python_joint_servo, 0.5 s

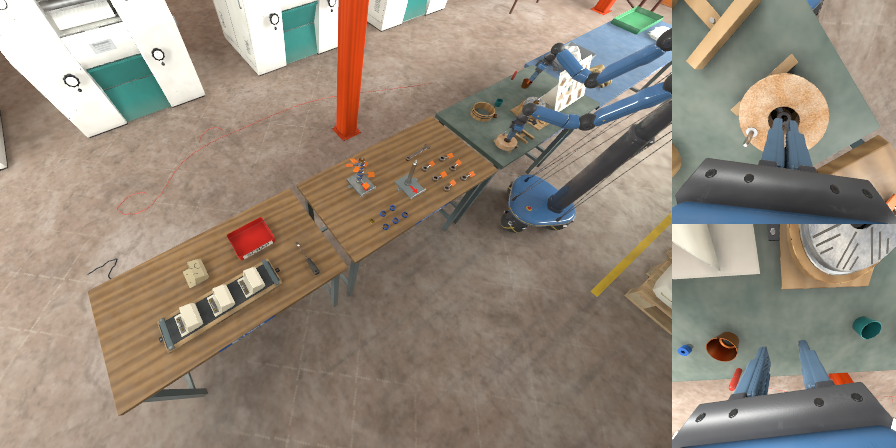R joints 19 22 90 1 -104 2, 564 -381 176, 14 -4 -99, 36 93 1, 41. L joints 1 26 67 0 -94 8, 593 229 83, 0 0 -100, -17 99 0, 8. Torso joints 829. Base. Camera 1032 2100 1446, 21 -45 -87, -90 -44 1
right.servo_j([0.336, 0.387, 1.570, 0.010, -1.813, 0.035])
right.gripper.move(0.041)
left.servo_j([0.025, 0.457, 1.176, 0.003, -1.633, 0.146])
left.gripper.move(0.008)
torso.move(0.829)
base.move(0.000, 0.000, 0.000)

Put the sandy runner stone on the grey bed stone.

right.servo_j([0.526, 0.576, 1.191, 0.000, -1.753, 0.042])
left.servo_j([0.025, 0.458, 1.171, -0.002, -1.627, 0.153])
left.gripper.move(0.009)
